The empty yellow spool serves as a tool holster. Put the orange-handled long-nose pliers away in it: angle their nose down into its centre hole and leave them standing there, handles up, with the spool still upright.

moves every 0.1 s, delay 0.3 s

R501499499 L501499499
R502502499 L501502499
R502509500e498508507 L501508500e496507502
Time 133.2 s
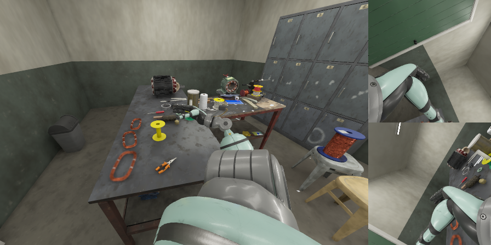C530 R491556379403489478478500598096t515488623i521606624m504606625r487607622e569611304 L397546262508482598599490490096t515512623i521394624m504394625r487393622e444620171

R502517500e497517507 L502516500e496516503
R501524500e497523506 L502524500e497522501
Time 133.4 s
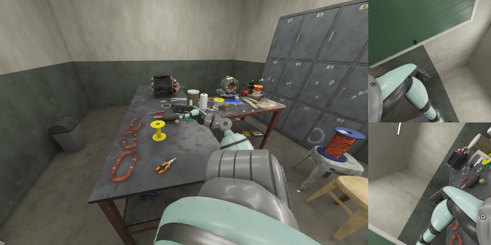C530 R491556379403489479478500598096t515488623i521606624m504606625r487607622e569611304 L397546262508482598599490490096t515512623i521394624m504394625r487393622e444620171

R501525500e497522505 L501525500e499522499
R501523499e497521506 L501523499e498520500
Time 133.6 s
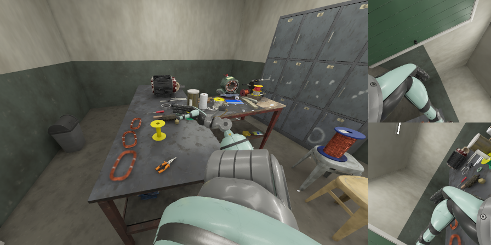C530 R491557379403489479478500598096t515488623i521606624m504606625r487607622e569611303 L397547262508482598599490490096t515512623i521394624m504394625r487393622e444620170

R502519499e498520507 L502519499e495519502
R502519499e498519507 L502518499e495519503
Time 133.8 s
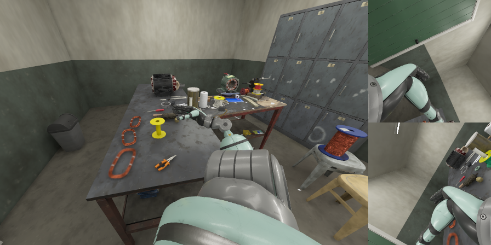C530 R491558379403489479478501598096t515488623i521606624m504606625r487607622e569610303 L397548262508483598599490490096t515512623i521394624m504394625r487393622e444619170

R502518500e499518508 L501518500e494518503
R501514500e500517511 L501513500e490517505
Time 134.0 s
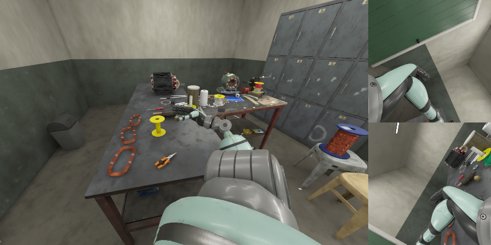C530 R490558379403489478478500598096t515488623i521606624m504606625r487607622e569610303 L397548262508482598599490490096t515512623i521394624m504394625r487393622e445620170

Re500509511 L501505500e490509505
hold
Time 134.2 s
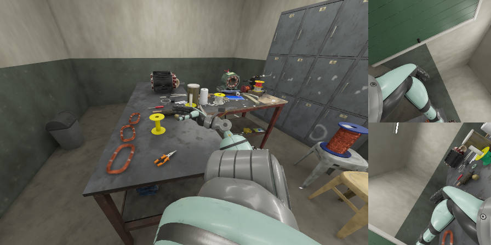C530 R491558379403489479478500598096t515488623i521606624m504606625r487607622e569611303 L397548262508482598599490490096t515512623i521394624m504394625r487393622e445621170

hold
hold
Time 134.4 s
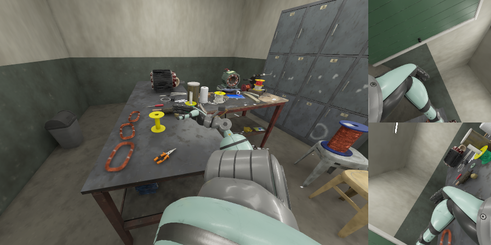C530 R490557379403489478478501598096t515488623i521606624m504606625r487607622e569610303 L397546262508482598599490490096t515512623i521394624m504394625r487393622e444619170

hold
hold
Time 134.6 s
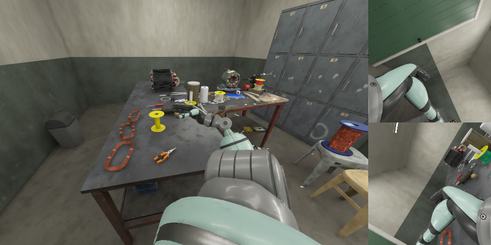C530 R490556379403489478478500598096t515488623i521606624m504606625r487607622e569610304 L397546262508482598599490490096t515512623i521394624m504394625r487393622e443620171

Ri499500500m500491500r500498500
Ri497500500m500470494r500475500
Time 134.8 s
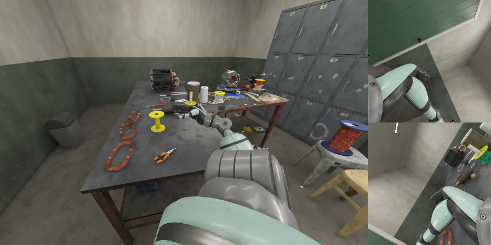C530 R490556379403489478478500598096t515488623i521606624m504606625r487607622e569611304 L397546262508482598599490490096t515512623i521394624m504394625r487393622e443620171

Ri495500500m501448474r501445484
Ri495500500m502450454r502442458
Rm502471458r502463446
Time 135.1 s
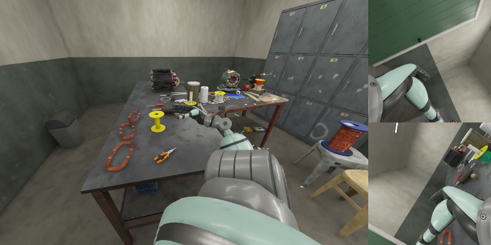C530 R490556379403489478478500598096t515488623i521606624m504600625r487604622e569611304 L397546262508482598599490490096t515512623i521394624m504394625r487393622e443620171

Rr501490465
Rr501499486
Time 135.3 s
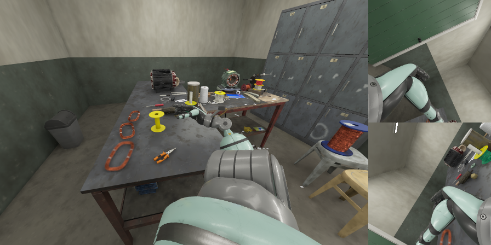C530 R490556379403489478478500598080t515488623i517605624m505561609r488563614e569611304 L397546262508482598599490490096t515512623i521394624m504394625r487393622e443620171

Rm500500498r501500496
hold
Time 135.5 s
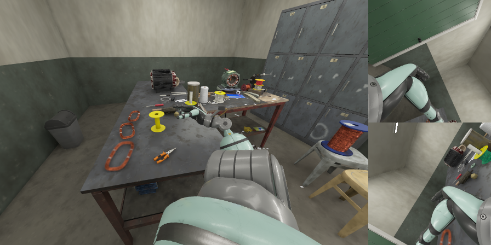C530 R490556379403489479478500598072t515488623i515605624m506545582r489541582e569611304 L397546262508482598599490490096t515512623i521394624m504394625r487393622e443620171

hold
R500501499502500497500t500503501i500491502
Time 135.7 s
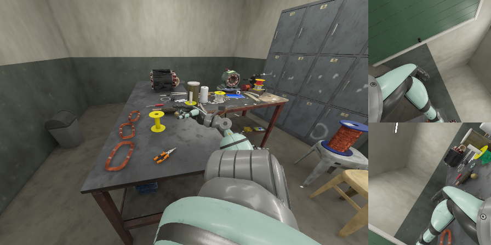C530 R490556379403489479478500598072t515488623i515605624m506544575r490541568e569611304 L397546262508482598599490490096t515512623i521394624m504394625r487393622e443620171

R498502499503499493500t500507502i500488502
R498503498505499489500t500509501i500486500
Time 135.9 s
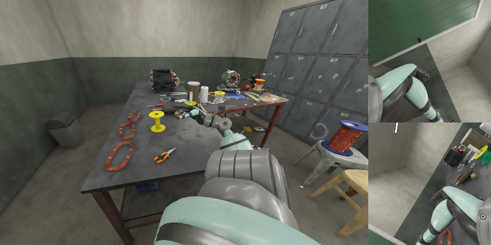C530 R490556379403489479478500598072t515488623i515605624m506544575r490540567e569611304 L397546262508482598599490490096t515512623i521394624m504394625r487393622e443620171

R498503497506499487500t500511500i500489493
R497504496507498485500t500510499i500490488
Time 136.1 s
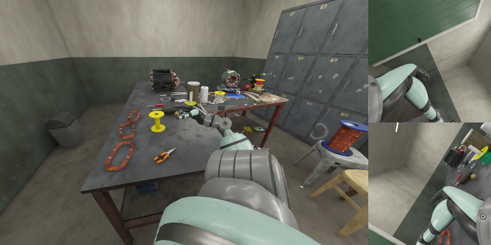C530 R490557379403491478478500598070t515488623i515603624m506544575r490540566e570610304 L397546262508482598599490490096t515512623i521394624m504394625r487393622e443620171

R497505496508498483500t500509495i501491485
R497506497508498483500t500510489i500496493
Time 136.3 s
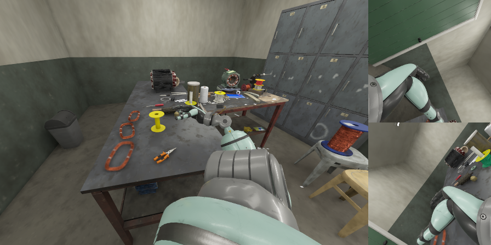C530 R489558379403502477477498597056t515496625i515590625m506544575r490540566e572608306 L397546262508482598599490490096t515512623i521394624m504394625r487393622e443620171

R497506497508498483500t500511484i500497494
R497506496508498483500t500509494i500496498m500500499
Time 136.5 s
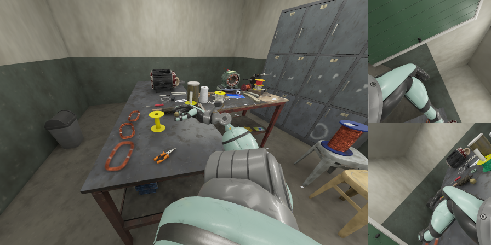C530 R489559378403511476476496597048t515501624i515584619m506544575r490540566e575605308 L397546262508482598599490490096t515512623i521394624m504394625r487393622e443620171

R496506496508498483500t500509503i502489495m500500497r500500497
R496507496508498483500t500499499i500500499m500499500r499500500
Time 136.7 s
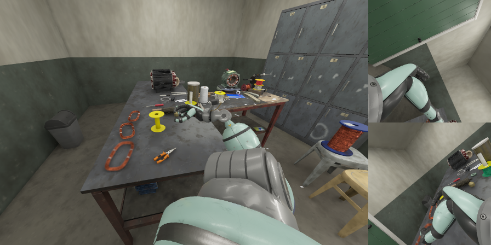C530 R488562378407528476473493596037t516510617i516580611m506544575r490540566e578601311 L397546262508482598599490490096t515512623i521394624m504394625r487393622e443620171

R497508496507498483500t500498495m500500501r500500501
R497508496507498483500i499506501
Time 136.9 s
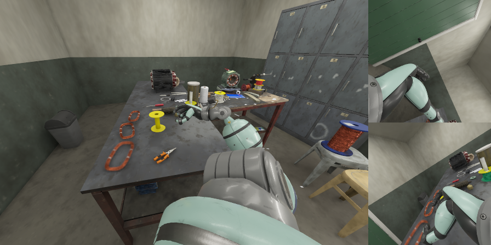C530 R487564377412541477471491595030t516516612i516577608m506544574r490540566e581597313 L397546262508482598599490490096t515512623i521394624m504394625r487393622e443620171

R496508496508498484500t500499496
R496509496508498483500t500500498
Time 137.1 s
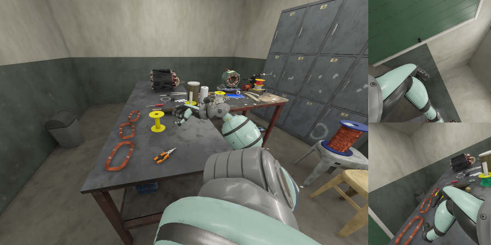C530 R486566376418553479468489594027t516517613i516574607m506543573r490540565e583593316 L397546262508482598599490490096t515512623i521394624m504394625r487393622e443620171

R496510496508498483500
R496510496508498483500
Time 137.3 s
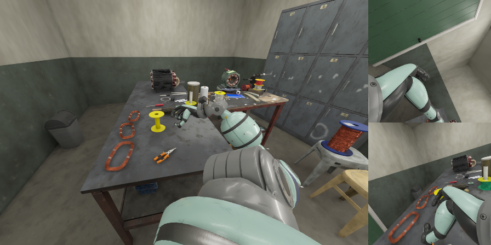C530 R485568376425564481466488593031t516515609i516578607m506544574r490540566e584590319 L397546262508482598599490490096t515512623i521394624m504394625r487393622e443620171

R496510496508498484500
R497510496508498483500
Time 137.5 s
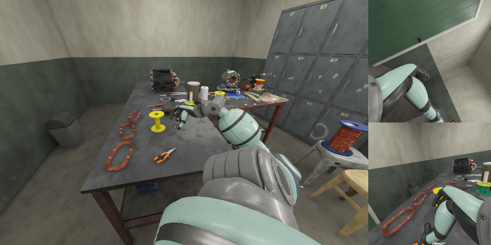C530 R485570375432571483463487592031t516515608i516578608m506544574r490540566e585586322 L397546262508482598599490490096t515512623i521394624m504394625r487393622e443620171

R497511496508498483500
R496512496507498483500
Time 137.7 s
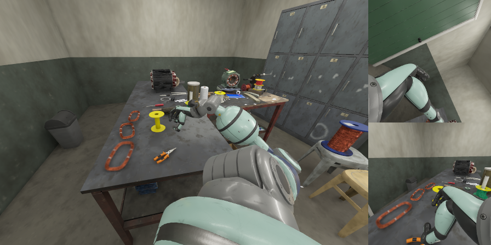C530 R484573374444582487460486591031t516515607i516578608m506544574r490540566e586582326 L397546262508482598599490490096t515512623i521394624m504394625r487393622e443620171

R496512496507498483500
R496512496508498483500
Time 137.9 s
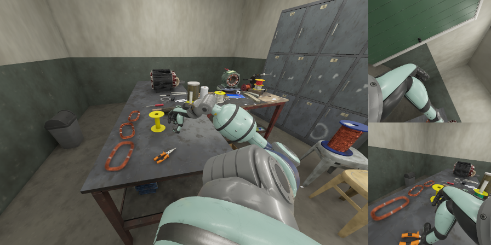C530 R483576374455589492457486589031t516515607i516578608m506544574r490540566e586578329 L397546262508482598599490490096t515512623i521394624m504394625r487393622e443620171

R496513496508498484500e482475529
R496513496508498483500e478478530
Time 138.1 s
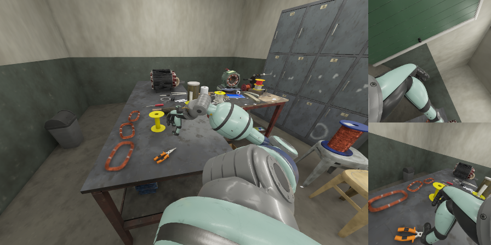C530 R483579373466594496454487588031t516515607i516578608m506544574r490540566e585574333 L397546262508482598599490490096t515512623i521394624m504394625r487393622e443620171

R496513496508498483500
R496514496508498483500
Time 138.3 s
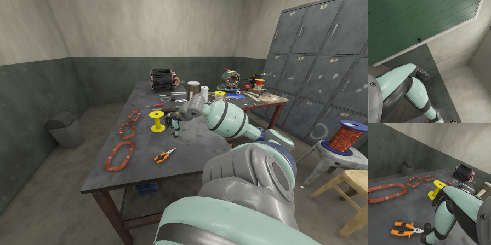C530 R482581373475597500452488587031t516515607i516578608m506544574r490540566e584569337 L397546262508482598599490490096t515512623i521394624m504394625r487393622e443620171

R496515495508498483500
R496515495508498483500
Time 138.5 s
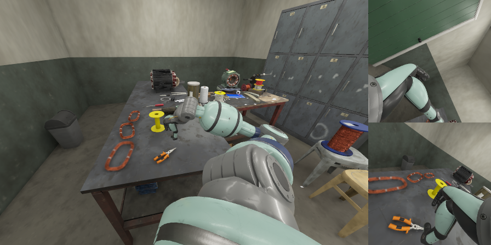C530 R482584372487599505449489585031t516515607i516578608m506544574r490540566e581566342 L397546262508482598599490490096t515512623i521394624m504394625r487393622e443620171

R496516496508498483500e463465530
R496516497508498483500e458463529
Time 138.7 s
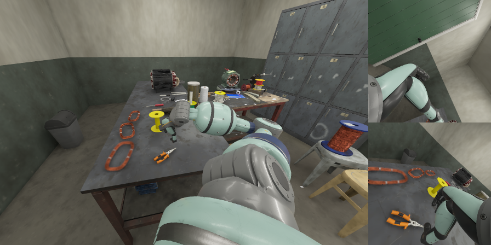C530 R481588372500599511447490584031t516515607i516578608m506544574r490540566e577561346 L397546262508482598599490490096t515512623i521394624m504394625r487393622e443620171

R496516497508498484500
R497516496507499485500
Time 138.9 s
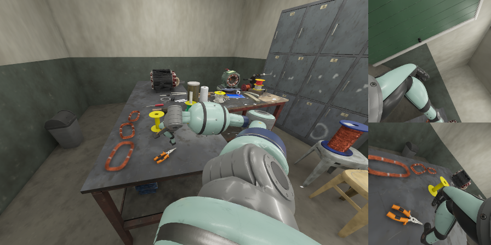C530 R480592371515597519444493582031t516515607i516578608m506544574r490540566e572555351 L397546262508482598599490490096t515512623i521394624m504394625r487393622e443620171

R498513496506499487500e447450519
R498510497505499489500
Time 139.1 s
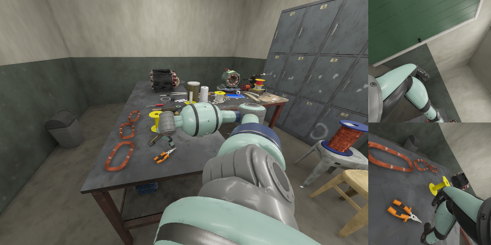C530 R480594371524594523442495582031t516515607i516578608m506544574r490540566e566550356 L397546262508482598599490491096t515512623i521394624m504394625r487393622e443620171

R499507499504499492500
R501505498502499495500
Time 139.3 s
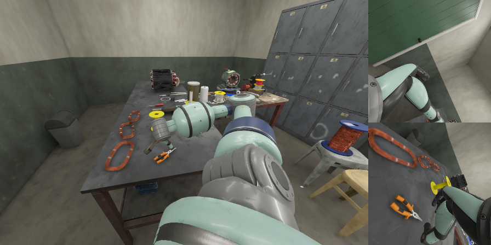C530 R479599370536588529441497581031t516515607i516578608m506544574r490540566e558542360 L397546262508482598599490490096t515512623i521394624m504394625r487393622e443620171

L502499499
hold
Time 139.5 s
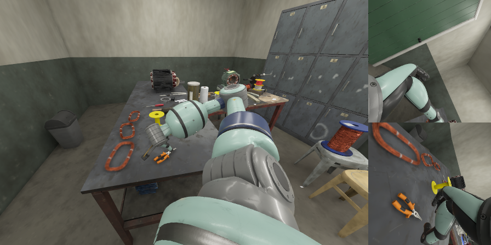C530 R479601370541585532440499580031t516515607i516578608m506544574r490540566e549534363 L397547262508482598599490490096t515512623i521394624m504394625r487393622e444620171

hold
hold
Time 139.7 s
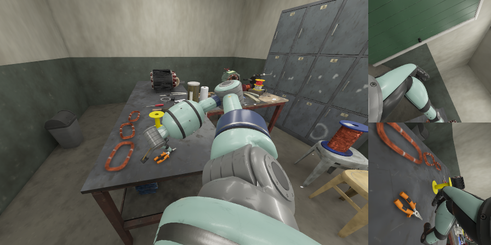C530 R479602370545583534440500580031t516515607i516578608m506544574r490540566e545531364 L397547262508482598599490490096t515512623i521394624m504394625r487393622e444620171

hold
R503499501
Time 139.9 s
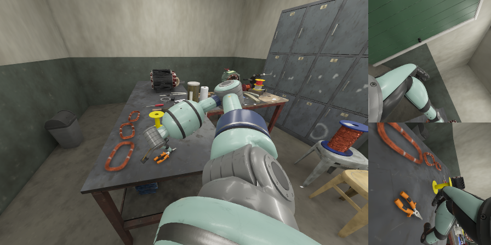C530 R479602370545583534440500580031t516515607i516578608m506544574r490540566e545531364 L397547262508482598599490490096t515512623i521394624m504394625r487393622e444620171

hold
R503498500
hold
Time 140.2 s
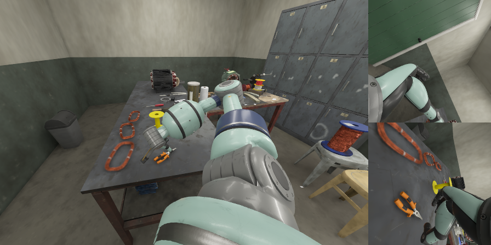C530 R479602370545583534440500580031t516515607i516578608m506544574r490540566e545531364 L397547262508482598599490490096t515512623i521394624m504394625r487393622e444620171

hold
hold
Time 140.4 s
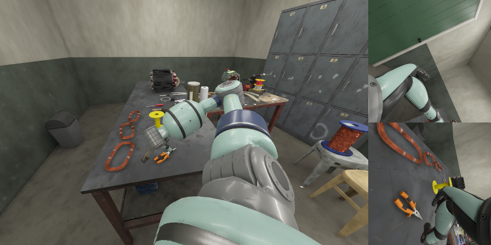C530 R479602370545583534440500580031t516515607i516578608m506544574r490540566e545531364 L397547262508482598599490490096t515512623i521394624m504394625r487393622e444620171

R497505499500498500500e478482503
R492511499500495500500e466476502
R488517499500493500500e461476502
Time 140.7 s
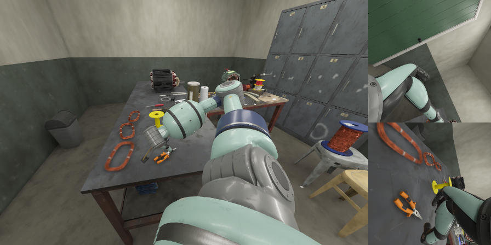C530 R479602370545583534440500580031t516515607i516578608m506544574r490540566e545531364 L397547262508482598599490490096t515512623i521394624m504394625r487393622e444620171

R489523498500493500500e459480502
R492527499500493501500e458485501
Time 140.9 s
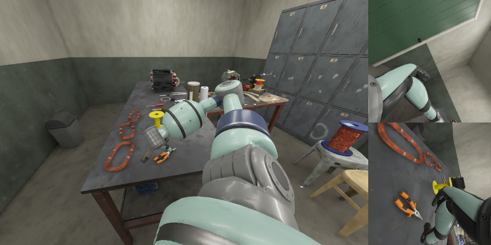C530 R478603369544583534439500579031t516515607i516578608m506544574r490540566e544530364 L397547262508482598599490490096t515512623i521394624m504394625r487393622e443620171

R495527499500493501500e457488499
R497522499e460490498
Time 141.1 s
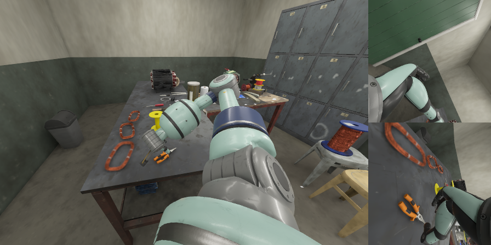C530 R476605369543583536436500577031t516515607i516578608m506544574r490540566e538525365 L397546262508483598599490490096t515512623i521394624m504394625r487393622e443620171

R499517499500498500500e466493498
R501512500e476498499
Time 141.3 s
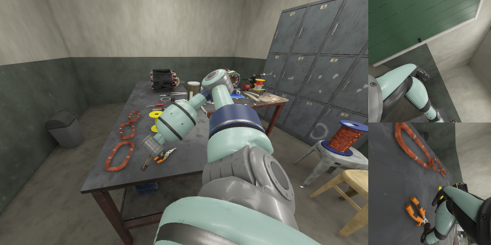C530 R473612369541583538431500573031t516515607i516578608m506544574r490540566e531522365 L397546262508482598599490490096t515512623i521394624m504394625r487393622e443620171

R502508500e481502499
R502503500500500501500
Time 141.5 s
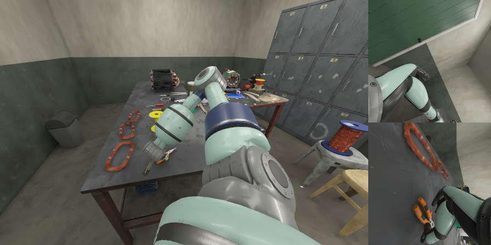C530 R472617369540583540429500570031t516515607i516578608m506544574r490540566e524520364 L397546262508483598599490490096t515512623i521394624m504394625r487393622e443620171

hold
hold
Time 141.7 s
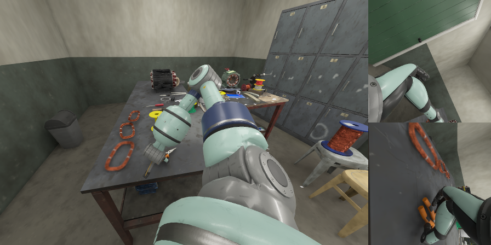C530 R472620369540583540428500570031t516515607i516578608m506544574r490540566e521519364 L397546262508482598599490490096t515512623i521394624m504394625r487393622e443620171

hold
Rt502503499i501497500
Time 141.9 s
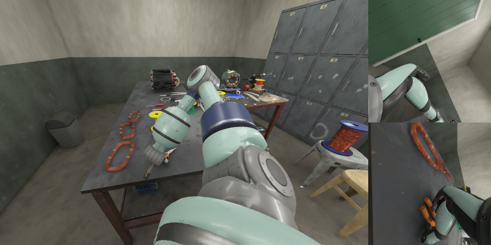C530 R472621369539583540428500570030t515516607i516578608m506544574r490540566e520520364 L397546262508482598599490490096t515512623i521394624m504394625r487393622e443620171

Rt502505499i501495500
hold
Rt501500500i500495500
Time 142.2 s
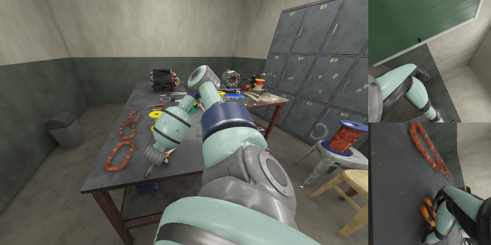C530 R472621369539583540428500570030t515516607i516578608m506544574r490540566e520520364 L397546262508482598599490490096t515512623i521394624m504394625r487393622e443620171

Rt500499500i500498500
Rt501507499i501493498m500500498r500500498
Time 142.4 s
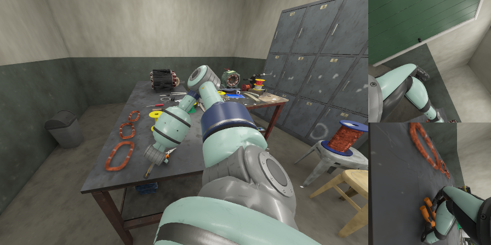C530 R472621369539583540428500570028t515517607i516577607m506544574r490540566e520520364 L397546262508482598599490490096t515512623i521394624m504394625r487393622e443620171

Rt501515497i502487495m500500497r500500497
Rt502521494i503482492m500500497
R502496500m500500497r500500497
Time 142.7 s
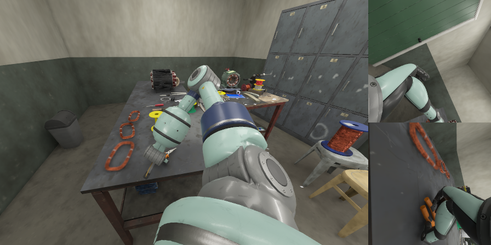C530 R472621369539583540428500570026t516518606i516574608m506544574r490540566e520520364 L397546262508482598599490490096t515512623i521394624m504394625r487393622e443620171

R501490501499501502500t502520493i503481492m500500497r500500497
R500479503499502505500t502518493i503483493m500500497
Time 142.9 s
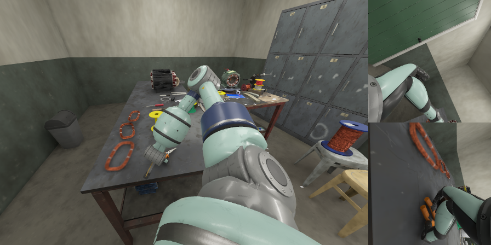C530 R472621369539583540428500570023t516520606i517573607m506544572r490541564e520520364 L397546262508482598599490490096t515512623i521394624m504394625r487393622e443620171

R500468506498504507500t500513496i502487496m500500497r500500497
R499459511497505510500t500509497i502490497m500500497
